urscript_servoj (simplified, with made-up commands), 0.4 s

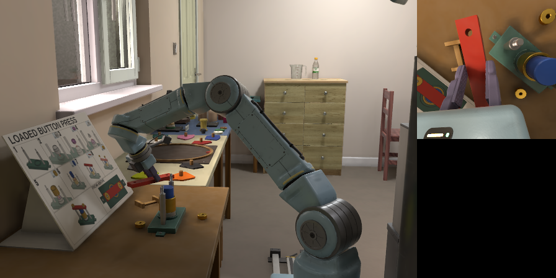R joints 41 43 28 76 -79 102 -83, 537 -327 120, -35 -40 -85, -75 66 0, 29. Torso joints 459. Camera 216 930 491, 12 -97 -19, -99 -12 -1
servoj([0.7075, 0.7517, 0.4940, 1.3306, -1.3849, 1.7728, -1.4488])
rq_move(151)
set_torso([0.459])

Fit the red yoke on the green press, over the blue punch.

servoj([0.7732, 0.6123, 0.5899, 1.5431, -1.3807, 1.5965, -1.5136])
rq_move(180)
